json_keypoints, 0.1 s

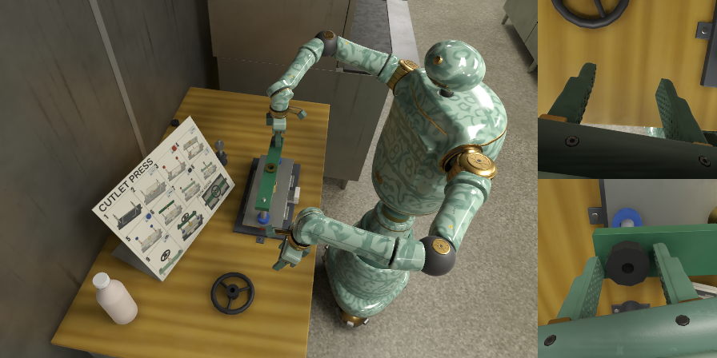R 512 -177 1125, -1 0 -100, 13 99 0, 49. L 586 319 1119, 32 -14 -94, -42 -91 -1, 58. Base. Camera 719 810 2051, -12 -64 -76, -99 15 3
{"right": {"points": [512.7, -177.9, 1245.0, 507.7, -211.5, 1124.9, 516.5, -143.5, 1125.1]}, "left": {"points": [547.6, 335.7, 1231.6, 569.3, 283.3, 1118.9, 602.0, 354.3, 1119.3]}, "base": [0.0, 0.0, 0.000]}

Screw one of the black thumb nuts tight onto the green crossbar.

{"right": {"points": [512.3, -177.9, 1245.5, 509.7, -193.1, 1125.5, 513.7, -161.9, 1125.6]}, "left": {"points": [547.5, 335.7, 1231.7, 569.2, 283.4, 1118.9, 601.9, 354.4, 1119.4]}}
